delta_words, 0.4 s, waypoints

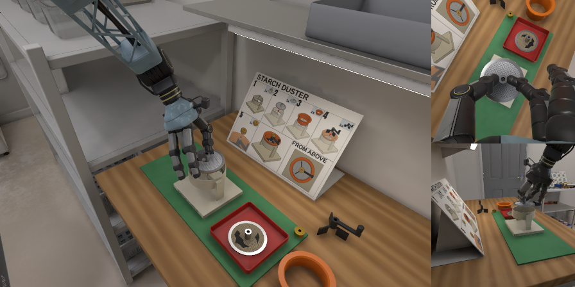R -32 512 616, 47 85 -24, -46 0 -89, 13, tips 0 -20 175, 30 97 176, 0 16 177, -30 95 176. Camera 686, 0 61 79, 100 0 0

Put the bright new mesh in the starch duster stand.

R right 1 down 45 away 1 tipaway 0 close 12t500508497i500500500m500488496r500500500
